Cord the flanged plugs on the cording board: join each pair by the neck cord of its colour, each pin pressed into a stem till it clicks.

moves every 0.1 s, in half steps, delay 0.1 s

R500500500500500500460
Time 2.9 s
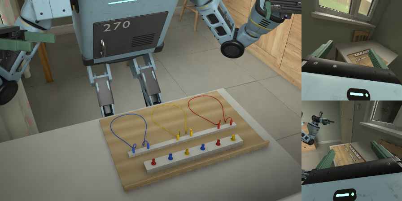C537 R439578409599507489492468406110e373639455 L595585454473507404404498527110e583646538

R508506498502502502460
R524514498504504504460
R544528494506506508460
R564540490510510512462
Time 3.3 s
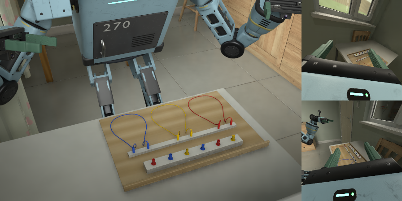C537 R443580408599510487491470405067e373639455 L595585454473507404404498527110e583646538

R576550490514512514500
R582554490516512514500e508498488
R586554490514514514500e516498476
R586554488514514516500e520498466
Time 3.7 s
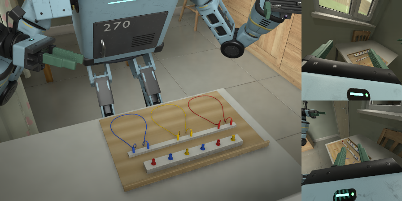C537 R460591406596521481485479403036e374638454 L595585454473507404404498527110e583646538

R584556490514514516500e534502462
R584556490516514516500e550508460
R586556490516514516500e564512460
R586554490514512514500e574514464
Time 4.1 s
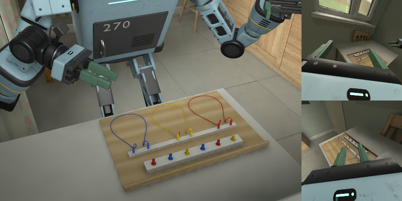C537 R479603404590535474477487403036e381639446 L595585453473507404404498527110e583646538

R584556490514512514500e578518472
R582556490512512514500e582518480
R582558490512512514500
R582560492512512514500
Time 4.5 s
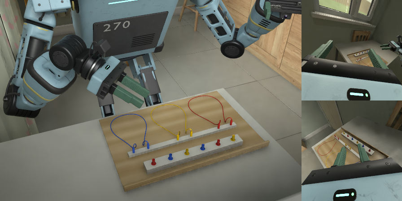C537 R497615402583547471470494405036e398643440 L595585453473507404404498527110e583646538

R576562492512510514500
R564562494512510512500
R550554494510508510500
R536544496
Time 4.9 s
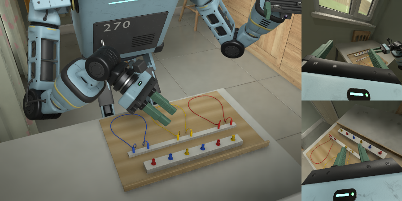C537 R513629400576557469463499407036e414645439 L595585453473507404404498527110e583646538

R522530498
R508520500
hold
R498504500500502500500
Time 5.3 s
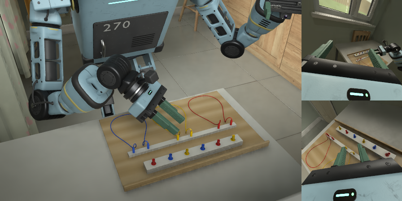C537 R517634400575558469462500407036e417647440 L595585454473507404404498527110e583646538

hold
hold
hold
R502510498
R504522498
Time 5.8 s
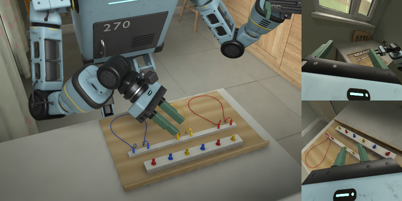C537 R517635400575558469462500408036e417647441 L595585454473507404404498527110e583646538

R504530500
R502530500
R502528500
R500522500
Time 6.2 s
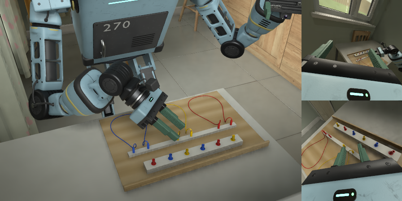C537 R518640399575558469462500408036e416648443 L595585454473507404404498527110e583646538

R500512500
hold
hold
R500498500500500500464
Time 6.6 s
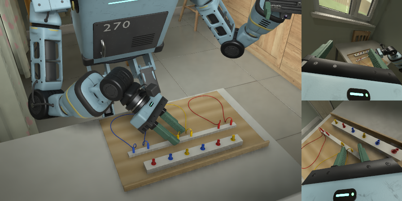C537 R518643399575558469462500408036e415649445 L595585454473507404404498527110e583646538

hold
hold
hold
hold
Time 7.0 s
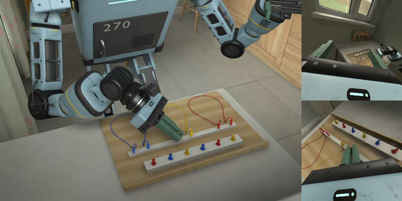C537 R518643399575558469462500408005e415649444 L595585454473507404404498527110e583646538

hold
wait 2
R500486500
R500472500
R502460496500502500500
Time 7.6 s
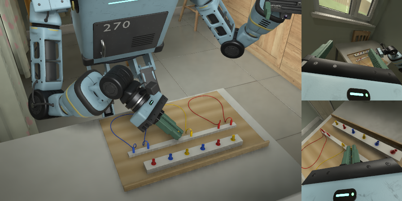C537 R518641399575558469462500408005e416649444 L595585454473507404404498527110e583646538

R506456486500506500500
R514466460500508500500
R520482438500510500500
R520496440500510500500
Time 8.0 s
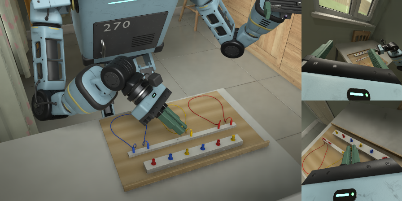C537 R520633393573558465457500410005e420646439 L595585454473507404404498527110e583646538

R514504456
R508506476
R502508492500502500500
hold
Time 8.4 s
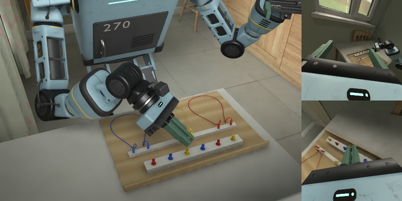C537 R523634385572558463454500411005e425643435 L595585454473507404404498527110e583646538

hold
R500500500
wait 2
R500504500
R498508500
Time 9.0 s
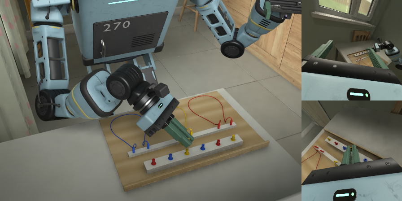C537 R523635385572559462454500411005e425643436 L595585454473507404404498527110e583646538

R498508500
R500508500
R500512500
R500514500500500500500
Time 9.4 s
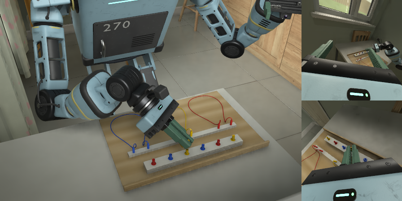C537 R522636385572558462454500411005e424644436 L595585454473507404404498527110e583646538

R500518500
R500522500
R500520500
hold
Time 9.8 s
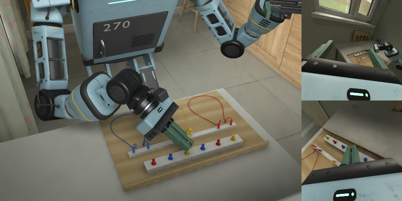C537 R522638385573557462454500411005e423644437 L595585454473507404404498527110e583646538

hold
R500508500502500502515
R500502500502500502513
R500496498
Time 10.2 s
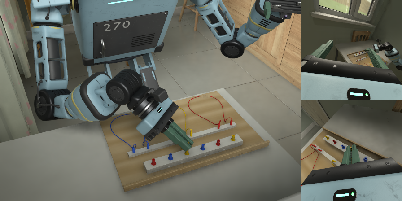C537 R522638385572558462454500411010e423645438 L595585454473507404404498527110e583646538

R500494500
hold
hold
hold
hold
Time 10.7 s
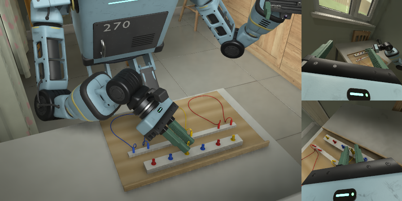C537 R522638385572558462454500411018e423644437 L595585454473507404404498527110e583646538

R494488504
R488474510500500500504
R490464528500496500500e500500500
R498466550500490500500
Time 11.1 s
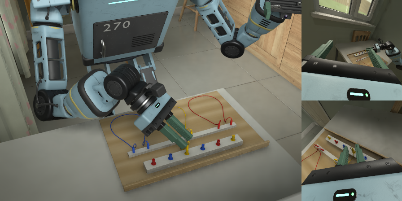C537 R521634387572558462454500411022e423644437 L595585453473507404404498527110e583646538

R516488566500484500500
R530512568500484498500
R530524552500486498500
R518528532498490498500
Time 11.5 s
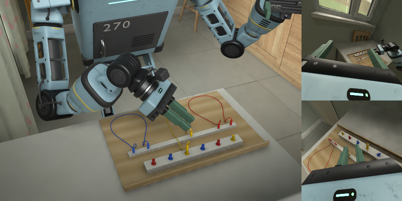C537 R525633401577557470464500407022e424646439 L595585454473507404404498527110e583646538

R508522514
R502514504
R500508500
hold
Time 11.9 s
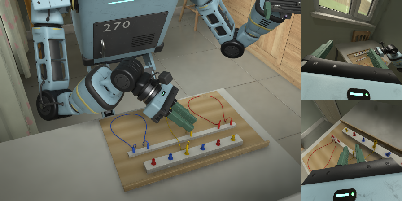C537 R526637403578556472467500406022e423648442 L595585454473507404404498527110e583646538

hold
hold
R502512498
R504524498
R504528500
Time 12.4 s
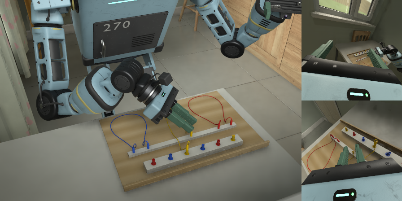C537 R526638403578556472466500406022e423648443 L595585454473507404404498527110e583646538

R502526500
R500516500
hold
hold
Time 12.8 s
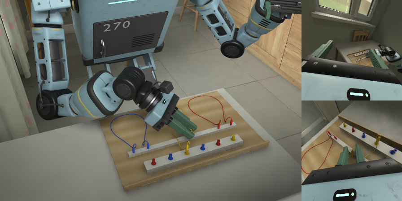C537 R527643403578556472466500406022e422649445 L595585454473507404404498527110e583646538

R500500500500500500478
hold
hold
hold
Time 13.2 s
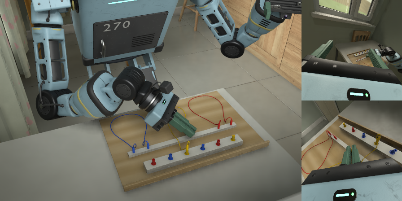C537 R527643403578556472466500406005e421649445 L595585454473507404404498527110e583646538

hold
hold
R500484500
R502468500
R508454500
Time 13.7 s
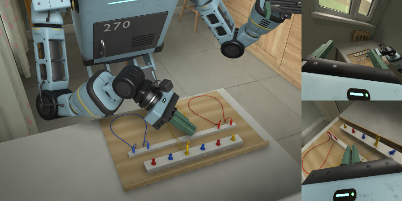C537 R527641403578556472466500406005e422649444 L595585454473507404404498527110e583646538

R520450498
R550462494
R582480490
R594494488
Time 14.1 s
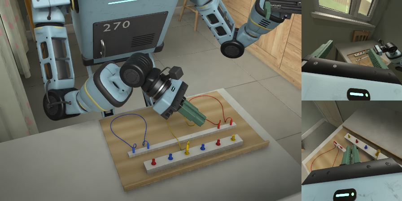C537 R535632402578556472467500406005e430645439 L595585454473507404404498527110e583646538

R590500484500500500500
R568508482
R544512480
R522512486
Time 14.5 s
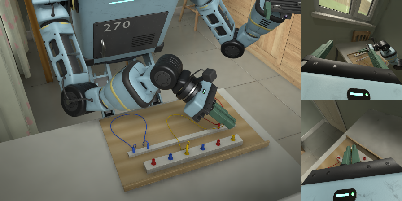C537 R552633398578557473467500406005e445639437 L595585454473507404404498527110e583646538

R506510496
R500506500
hold
R500502500
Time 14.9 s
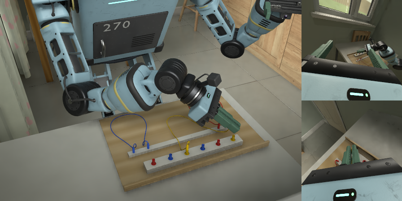C537 R554635397578556472467500406005e447638437 L595585454473507404404498527110e583646538

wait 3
R500504500
R500508498
R498510498
R498508500
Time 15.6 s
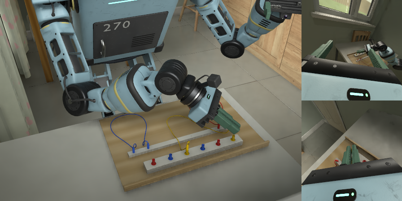C537 R554636397578557472467500406005e447639437 L595585454473507404404498527110e583646538

R500510500
R500514500
R500518500
R500522500
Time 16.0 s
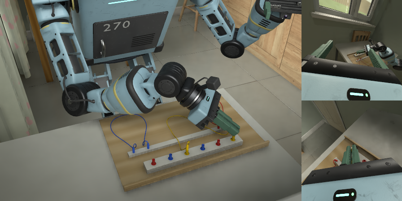C537 R554637397578556472467500406005e446639438 L595585454473507404404498527110e583646538

hold
hold
hold
R500508500502500504514
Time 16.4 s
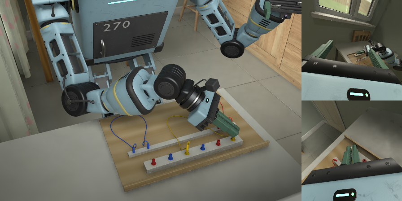C537 R554638397579555472467500406005e445640438 L595585454473507404404498527110e583646538

R500502500502500504513
hold
R500494500
hold
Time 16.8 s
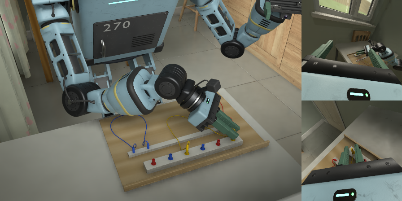C537 R554638397578557472467500406018e446640438 L595585453473507404404498527110e583646538

hold
hold
hold
R494490502
R486478506500500500518
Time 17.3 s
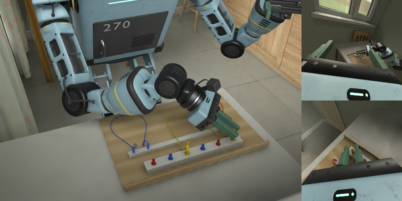C537 R554638397578557473467500406018e446639438 L595585454473507404404498527110e583646538

R478468516500498500500
R472466528500496500500e488506502
R474484546500492502500e482516512
R480508558500488502500
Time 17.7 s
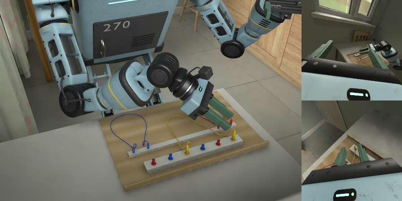C537 R549631402578557474469500405036e444640437 L595585454473507404404498527110e583646538

R488522546502490502500
R494526526502494500500
R498522512500496500500
R498514504
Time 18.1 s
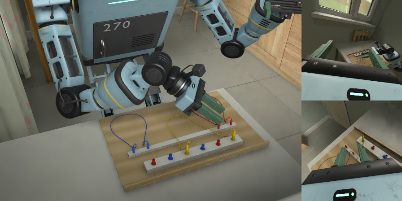C537 R546636411579558479475500403036e440644441 L595585454473507404404498527110e583646538

R500506500
hold
hold
hold
R504512500
